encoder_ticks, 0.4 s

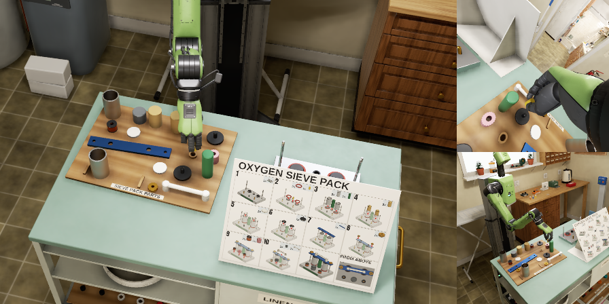R joints 31 1 98 -92 2, 613 -164 147, 0 0 -100, 100 -3 0, 6, tips 15 35 124, 23 56 125, 6 56 125, -10 43 56. Torso joints 757. Base. Camera 1741 -206 1500, -63 8 -78, 7 100 4
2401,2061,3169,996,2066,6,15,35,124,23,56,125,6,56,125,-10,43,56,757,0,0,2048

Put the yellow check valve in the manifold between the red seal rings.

2400,2060,3169,996,2066,0,15,41,123,23,53,124,6,52,123,-10,42,57,757,-40,-4,2196
